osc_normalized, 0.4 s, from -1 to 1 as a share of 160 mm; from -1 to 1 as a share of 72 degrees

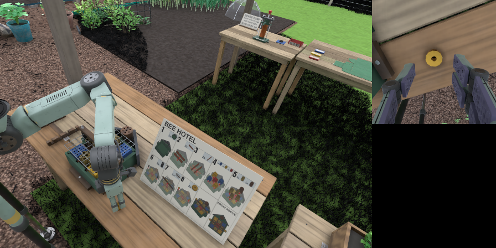R 378 -409 73, 0 0 -100, -34 -94 0, 52. Base. Camera 207 -786 821, 61 41 -68, 63 -77 10

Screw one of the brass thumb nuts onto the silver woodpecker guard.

[0.001, -0.001, -0.179, 0.000, 0.000, 0.000, 0.14, 0.000, 0.000, 0.000]
